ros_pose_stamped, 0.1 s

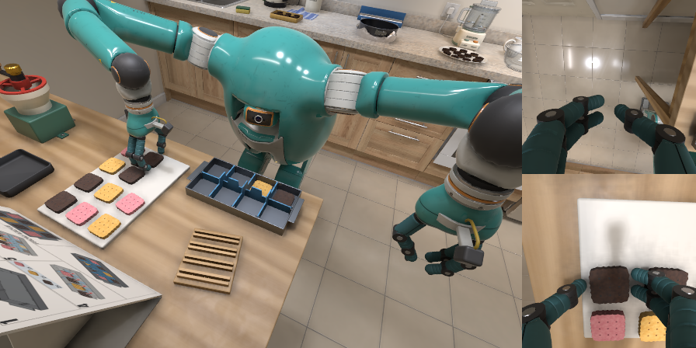R 419 -160 28, 2 0 -100, 99 16 2, 54, tips 0 -36 145, 12 35 146, -12 35 146. L 435 481 152, -2 11 -99, 11 -99 -11, 12, tips 0 15 145, 12 -14 146, -12 -14 146. Base. Camera 758 337 510, -65 -31 -69, -50 86 8
right_pose: {position: {x: 0.4185, y: -0.1597, z: 0.0280}, orientation: {x: 0.648, y: 0.762, z: 0.004, w: 0.007}}
right_gripper: {position: 0.0538}
right_thumb: {thumb_x: 0.0000, thumb_y: -0.0362, thumb_z: 0.1452}
right_index: {index_x: 0.0115, index_y: 0.0348, index_z: 0.1463}
right_middle: {middle_x: -0.0115, middle_y: 0.0347, middle_z: 0.1465}
left_pose: {position: {x: 0.4355, y: 0.4805, z: 0.1517}, orientation: {x: -0.997, y: -0.053, z: 0.009, w: 0.055}}
left_gripper: {position: 0.0119}
left_thumb: {thumb_x: 0.0000, thumb_y: 0.0151, thumb_z: 0.1450}
left_index: {index_x: 0.0115, index_y: -0.0137, index_z: 0.1463}
left_middle: {middle_x: -0.0115, middle_y: -0.0139, middle_z: 0.1464}
base: {forward: 0.0000, left: 0.0000, turn_left: 0.000}

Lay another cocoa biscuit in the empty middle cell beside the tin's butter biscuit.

right_pose: {position: {x: 0.4186, y: -0.1598, z: 0.0263}, orientation: {x: 0.648, y: 0.762, z: 0.004, w: 0.006}}
right_gripper: {position: 0.0471}
right_thumb: {thumb_x: 0.0000, thumb_y: -0.0312, thumb_z: 0.1452}
right_index: {index_x: 0.0115, index_y: 0.0297, index_z: 0.1463}
right_middle: {middle_x: -0.0115, middle_y: 0.0297, middle_z: 0.1464}
left_thumb: {thumb_x: 0.0000, thumb_y: 0.0153, thumb_z: 0.1450}
left_index: {index_x: 0.0115, index_y: -0.0134, index_z: 0.1463}
left_middle: {middle_x: -0.0115, middle_y: -0.0134, middle_z: 0.1464}
